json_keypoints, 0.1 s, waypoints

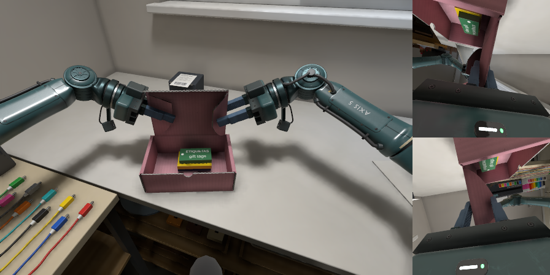R 529 -39 145, 0 91 -42, -100 -1 -1, 42. L 538 91 138, 1 -90 -43, 100 1 0, 10. Base. Head 0 40. Camera 114 0 421, 77 0 -64, 0 -100 0
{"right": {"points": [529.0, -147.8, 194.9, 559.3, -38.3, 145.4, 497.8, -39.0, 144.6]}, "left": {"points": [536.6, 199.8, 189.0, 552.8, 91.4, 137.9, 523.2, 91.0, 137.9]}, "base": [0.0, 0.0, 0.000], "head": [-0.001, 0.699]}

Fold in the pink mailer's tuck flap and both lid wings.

{"right": {"points": [527.4, -176.0, 203.9, 559.9, -66.4, 154.0, 491.7, -67.3, 154.2]}, "left": {"points": [536.1, 200.7, 189.7, 548.0, 92.3, 138.6, 527.9, 92.0, 138.6]}, "base": [0.0, 0.0, 0.001], "head": [0.011, 0.699]}
